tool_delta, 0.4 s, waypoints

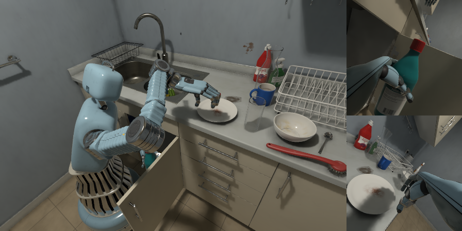R 99 474 649, 13 99 -2, 97 -13 -19, 53, tips 16 55 128, 25 124 128, 6 124 127, -11 125 122, -28 127 106. L -218 908 656, 17 42 -89, -99 8 -15, 68, tips 15 -42 128, 24 -126 128, 6 -127 128, -12 -129 123, -27 -129 107. Camera 1450, -5 63 77, 100 8 0

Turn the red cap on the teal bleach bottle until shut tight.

R500500500500500500501t500499500i500500500m500500501r500500500l500500500 L500500499500500500485t501486501i500513499m500507498r500504500l501502501
